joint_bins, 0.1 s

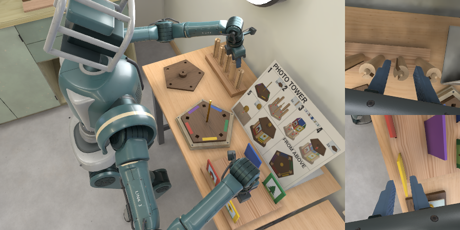R joints -39 75 54 119 -94 106 -73, 305 -464 169, 4 1 -100, 100 1 4, 26. L joints 73 8 -54 59 -131 97 31, 628 75 147, 23 -2 -97, -14 -99 -1, 41. Torso joints 370. Base. Camera 24 -649 1052, 20 52 -83, 93 -38 -1

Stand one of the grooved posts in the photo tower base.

128 128 128 128 128 128 128 61 126 128 127 127 127 125 128 94 128 128 128 128
